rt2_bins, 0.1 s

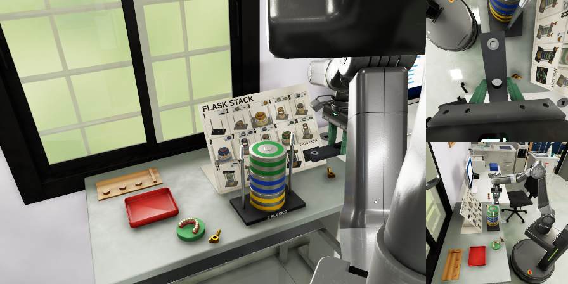R 566 177 179, 0 0 -100, 61 79 0, 44. Camera -347 26 684, 74 47 -48, 51 -86 -7

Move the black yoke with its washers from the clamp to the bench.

0 129 126 110 128 128 128 191
